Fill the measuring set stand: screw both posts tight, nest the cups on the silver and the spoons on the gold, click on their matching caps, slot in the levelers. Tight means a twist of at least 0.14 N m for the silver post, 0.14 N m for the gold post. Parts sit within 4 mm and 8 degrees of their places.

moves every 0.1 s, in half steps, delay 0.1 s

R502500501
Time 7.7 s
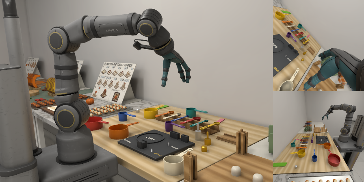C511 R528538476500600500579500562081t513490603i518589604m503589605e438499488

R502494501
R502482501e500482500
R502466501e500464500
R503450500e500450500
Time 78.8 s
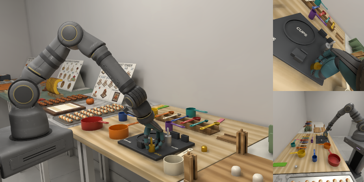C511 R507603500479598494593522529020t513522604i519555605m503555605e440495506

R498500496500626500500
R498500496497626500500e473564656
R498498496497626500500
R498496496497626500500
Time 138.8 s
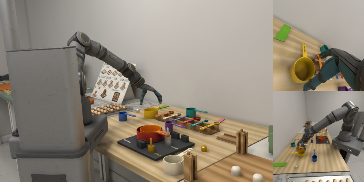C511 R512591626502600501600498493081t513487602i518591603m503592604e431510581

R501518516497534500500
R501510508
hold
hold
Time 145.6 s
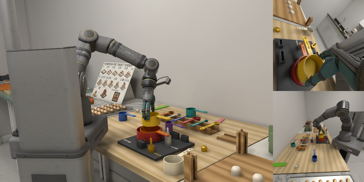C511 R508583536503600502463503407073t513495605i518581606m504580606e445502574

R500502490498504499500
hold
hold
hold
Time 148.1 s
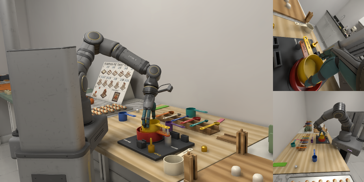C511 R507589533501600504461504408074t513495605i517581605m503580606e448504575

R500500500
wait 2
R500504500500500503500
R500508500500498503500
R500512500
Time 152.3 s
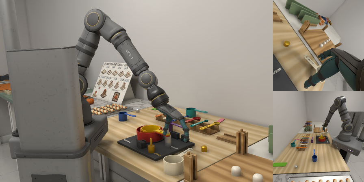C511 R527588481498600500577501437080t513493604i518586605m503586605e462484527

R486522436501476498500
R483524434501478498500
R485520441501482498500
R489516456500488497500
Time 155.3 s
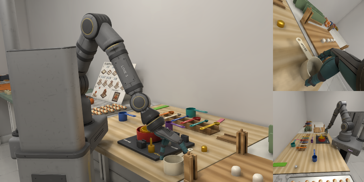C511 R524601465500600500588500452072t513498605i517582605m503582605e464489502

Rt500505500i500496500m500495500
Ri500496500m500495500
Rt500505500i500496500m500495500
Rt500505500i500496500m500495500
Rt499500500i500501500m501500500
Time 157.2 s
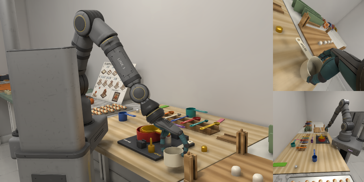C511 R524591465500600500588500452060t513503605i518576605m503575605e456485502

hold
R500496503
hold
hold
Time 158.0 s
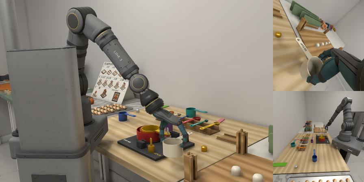C511 R523583468500600500585500448060t513503605i518576605m503575605e450481507

R490452563500534500500
R486460570500544500500
R484470576500554500500
R484476579498564499500
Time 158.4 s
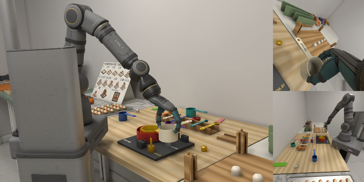C511 R520575480500600501569501428060t513503605i518576605m503575605e444478520

R482482585497570500500
R482488589499574502500
R482494592500576503500t502514500
R483498591502576501500
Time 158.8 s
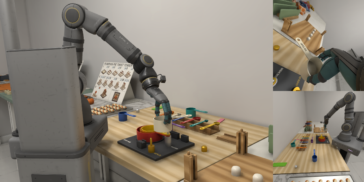C511 R517573495501600500530500404060t513503605i518576605m503575605e444478523

R483502591500578503500
R480502591500578503500e553514513
R481502594500578503500
R480504598502576501500
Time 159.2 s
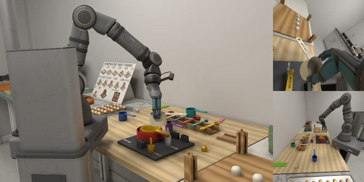C511 R513573511501600500481500402060t514503605i518576605m503575605e453480526

R478510604502574501500
R478522597502564501500
R482538582502550501500
R489546557502532501500
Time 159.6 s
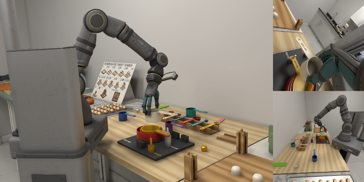C511 R509576528501600499443500418060t514503605i518576605m503575605e461484531

R494544534502518501500
R498532516
R498516506502502501500t499514500m501495500
hold
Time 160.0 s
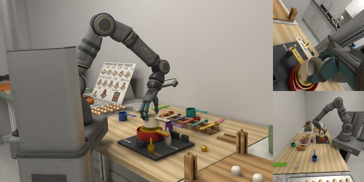C511 R508583533501600500437500423060t514503605i518576605m503575605e466487533

R499500502
hold
hold
R499500502
R498504503503498500500
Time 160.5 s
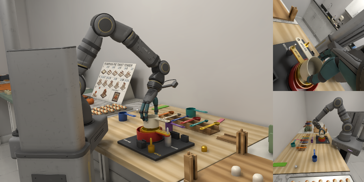C511 R508583533500600500437500423060t513503605i518576605m504575605e466487533

R496506505
R498508503
R500508503
R502510501
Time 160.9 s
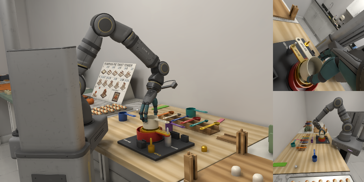C511 R508584533501600501437501422060t513503605i518576605m504575605e466487533

R502512501t502514500
R503518500500502500500
R504516498
R503512500
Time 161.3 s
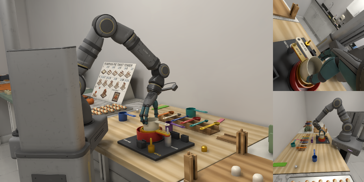C511 R508587533500600501437501423060t514503605i518576605m504575605e468488533

hold
hold
hold
R497502500500498503500
R497506500
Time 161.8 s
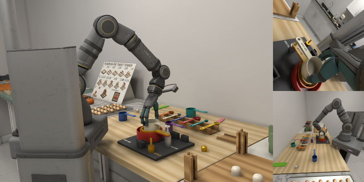C511 R508588533500600502437501422060t514503605i518576605m504575605e468489533

R497508500
R500510500500498500500
hold
Rt499514499i499492500
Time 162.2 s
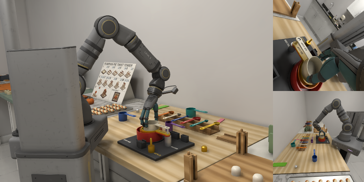C511 R508590533499600502438501422060t514503605i518576605m504575605e469489534

hold
hold
hold
R500506503500502500500
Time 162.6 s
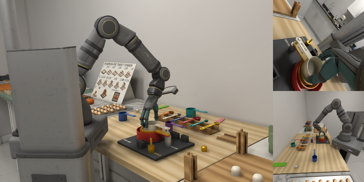C511 R508590533499600502438501422060t513503604i517576605m504575605e469489534

R500512503
R500512503e511508496
R502508501t501511500i500494500m500496499
R500504500t500504500i500498500m500499500
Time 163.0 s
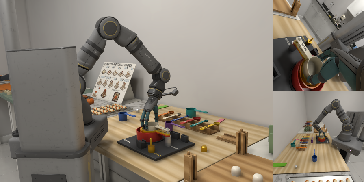C511 R508592533499600502437501422060t513503604i517576605m504575605e471490533

Rt500499500i500501500m500501500
Rt500499500i500501500m500501500
Rt500498500i500502500m500502500
Rt500498500i500502500m500503500
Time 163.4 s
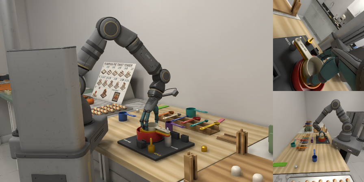C511 R508592533499600502437501422064t513501604i518578605m504577605e471490533

Rt500495500i500504500m500504500
Rt500497500i500503500
hold
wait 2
R500492503
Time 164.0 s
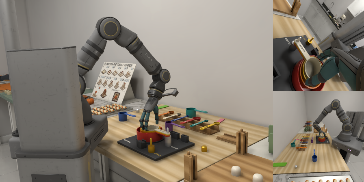C511 R508592533499600502437501422071t513497604i518581605m504581605e471490533

R500482503t499498500i500502500m500502500
R499470502
R500464500
R500460500
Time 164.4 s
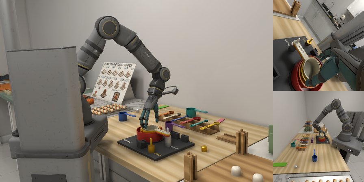C511 R508588533500600502437501422075t513496604i518583605m503582605e468488533

R502462501
R499474502
hold
hold
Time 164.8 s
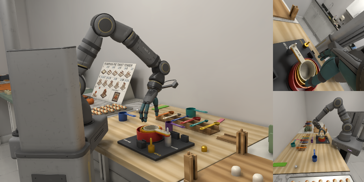C511 R508582533500600502437501422075t512495604i518583605m503583605e466487532

hold
R513500520499488502500t500503500i500497500m500497500
R527500541499474502500t500506501i500497501m500499500
R543500566500456500500t500503500i500497500m500498500
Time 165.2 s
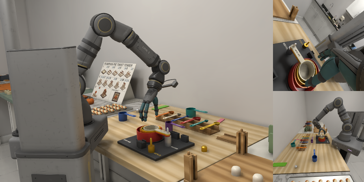C511 R509582534499600502441500420072t513497604i518581605m504581605e467488534

R554502580498440499500t500501500i500499500
R560502592498424499500e522522534
R564504597500412500500
R564506597501406498500
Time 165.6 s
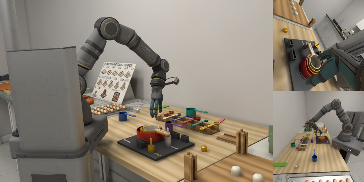C511 R519583549498600500477500403068t513499604i518580605m504580605e471492540

R561508595501404498500
R559508591501404498500
R558508588501402498500
R557508587501402498500e507510508
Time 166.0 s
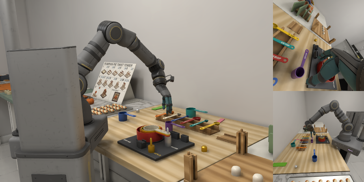C511 R530584566498600500536500407068t513499604i518580605m503580605e472494545

R555508586501402498500
R555510583501404498500
R555512583501404498500
R556514584503404500500
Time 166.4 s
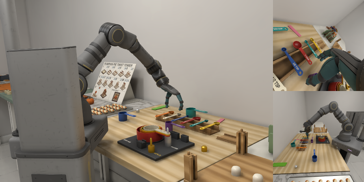C511 R540586582498600499583501445068t513499604i518580605m503580605e474497546

R560516586503402500500
R560516589503402500500e544540486
R562518593503402500500e556558483
R563520595503408500500e565580482
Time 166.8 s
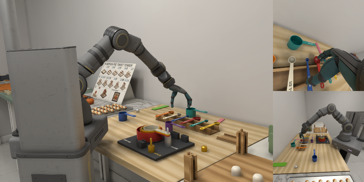C511 R551589598498600498600502503068t513499604i518580605m503580605e481504545

R563520595504414498500
R559518584504428498500
R550516569504444498500
R539512551503462500500
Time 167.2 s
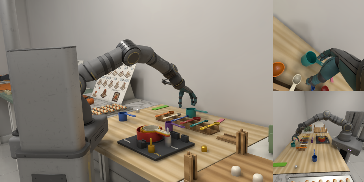C511 R561593615499600498585502552068t513499604i518580605m503580605e491523545

R526510535503474500500
R514506518
hold
R502500501
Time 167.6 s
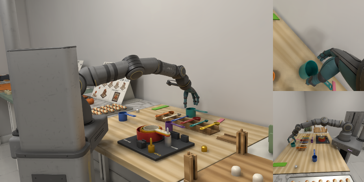C511 R566594621499600499577501564068t513499604i518580605m503580605e492533549

hold
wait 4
R498498499
hold
hold
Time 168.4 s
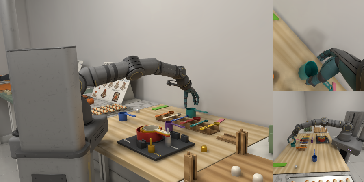C511 R566594621500600500577501564068t513499604i518580605m503580605e492532549

hold
R500510500
R500522500501498498500
R499528502
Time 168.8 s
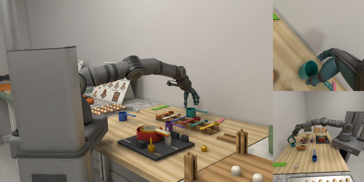C511 R566596621500600500577500564068t513499604i518580605m503580605e492533549

R500526503
R500520503500500500500
R500516500
R500508500
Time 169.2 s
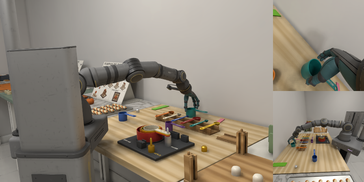C511 R566600621500600500576500565068t513499604i518580605m503580605e492536549

hold
hold
Rt500503500i500497500m500497500
Rt500505500i500495500m500495500
Rt500505500m500495500
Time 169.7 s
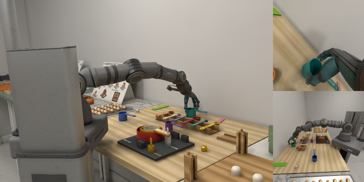C511 R566601621500600500576500565064t513501604i518577605m504578605e492536549

Rt500505500i500495500m500495500
Rt500505500i500495500m500495500
Rt500505500i500495500m500495500
Rt500505500i500495500m500495500
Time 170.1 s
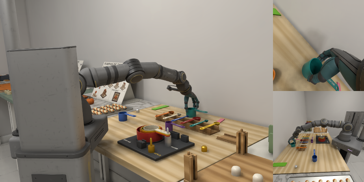C511 R566601621500600500576500565052t513507604i518571605m504572605e492536549

Rt500499500i501500500m500495500
Rt500501500i500499500m500499500
Rt500506500i500497500
Rt501512500i499494500m500499500
Rt501514499i500492499m500497499
Rm500496499
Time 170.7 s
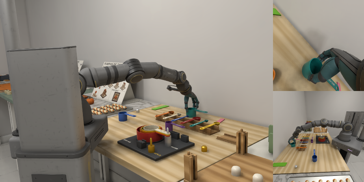C511 R566601621500600500576500565049t513509605i518570605m504570605e492536549

Ri500491499m500495499
hold
hold
R500492500t500513499
R500484500
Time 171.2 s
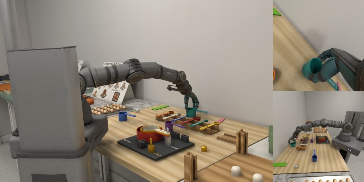C511 R566601621500600500576500565049t513509605i518570605m503570605e492536549

R500472500
R499462502
R497452500
R497444500
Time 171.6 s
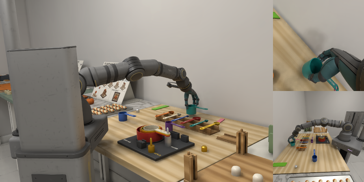C511 R566594621500600500576500565049t512509605i518570605m503570605e492532549

R500444500
R500452500
R499470502
hold
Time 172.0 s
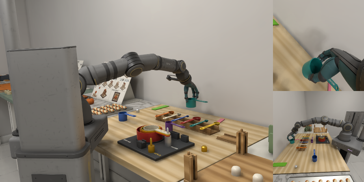C511 R566586621500600500576500565049t512509605i518570605m503570605e491528548

hold
hold
hold
B493503495
B482510486
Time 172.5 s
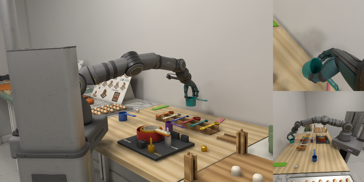C511 R566586620500600500577500564049t512509605i518570605m503570605e491528547

B470517476
R495492494 B460522468
B452526462
B448529458
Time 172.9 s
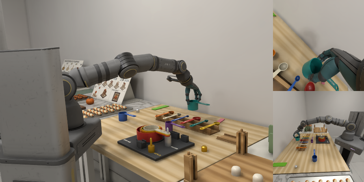C511 R564586592500600500582500557049t512509605i518570605m503570605e483528527

B447530457
B450529459
B456525464
B465519471
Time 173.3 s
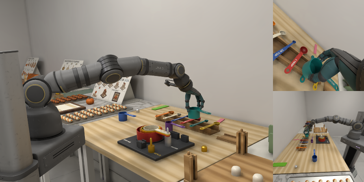C511 R557585556500600500588500547049t512509605i518570605m503570605e469528501

B476513480
B488506490
hold
hold
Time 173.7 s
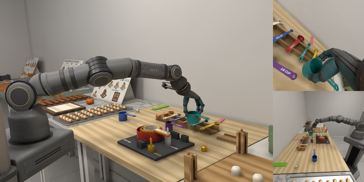C511 R555585545500600500590500543049t512509605i518570605m503570605e464528494

hold
hold
hold
hold
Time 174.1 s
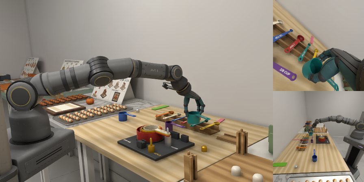C511 R555585545500600500590500543049t512509605i518570605m503570605e464528494

R480488497500498500500
R456478489500496500500
R429470481500492500500
R410470476499488502500
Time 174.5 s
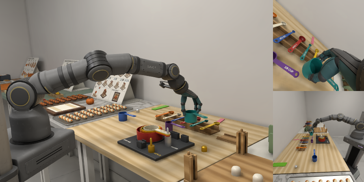C511 R548582544501600500589499546049t512509605i518570605m503570605e462518487

R392474472499484502500
R382480470499482502500
R379492467499482502500
R382502470499482502500e436434455
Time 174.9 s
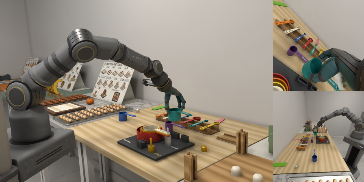C511 R528579538501600499584499555049t512509605i518570605m503570605e451501477

R394510474499484502500e443448466
R410514479498488503500e452460478
R431516485499492502500e464472487
R450514489499494502500e475482493
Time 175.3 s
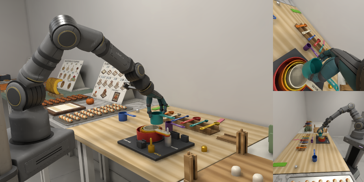C511 R511581533501600499579500561049t512509605i518570605m503570605e442492472

R472508494
hold
Rt502513499i499491500
hold
